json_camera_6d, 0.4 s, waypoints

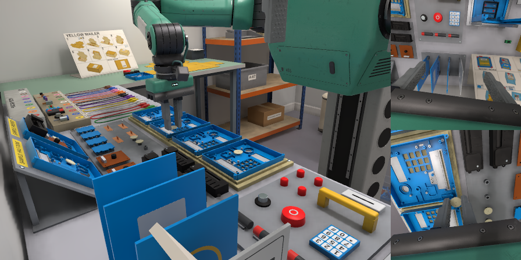R -58 -16 731, 4 93 37, -83 24 -51, 20. L 108 -82 232, 5 93 37, 47 31 -83, 110. Camera 307, -5 -93 -37
{"right": {"position": [-0.058, -0.016, 0.731], "rotation": [0.563, 0.281, -0.777, -0.825, 0.240, -0.511], "gripper": 0.020}, "left": {"position": [0.108, -0.082, 0.232], "rotation": [0.883, -0.212, 0.419, 0.468, 0.306, -0.829], "gripper": 0.110}}

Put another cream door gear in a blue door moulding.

{"right": {"position": [0.018, -0.016, 0.753], "rotation": [0.570, 0.280, -0.773, -0.820, 0.244, -0.517], "gripper": 0.010}, "left": {"position": [0.108, -0.082, 0.232], "rotation": [0.883, -0.211, 0.420, 0.467, 0.305, -0.830], "gripper": 0.110}}
